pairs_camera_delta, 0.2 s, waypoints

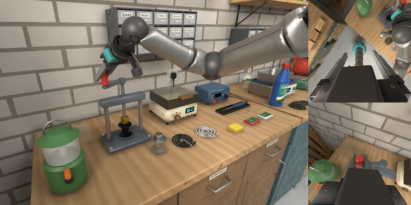R -183 -90 615, -58 42 69, 63 -30 71, 21. L -55 -183 269, 0 92 39, 24 -38 89, 80. Camera 461, 0 -92 -39

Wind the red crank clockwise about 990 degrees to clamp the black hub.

R: position x=-38 y=-15 z=+36 rotation rx=+0.4 ry=-0.4 rz=+0.1 grip=-12 | L: position x=-3 y=+1 z=+1 rotation rx=+0.0 ry=+0.1 rz=-0.2
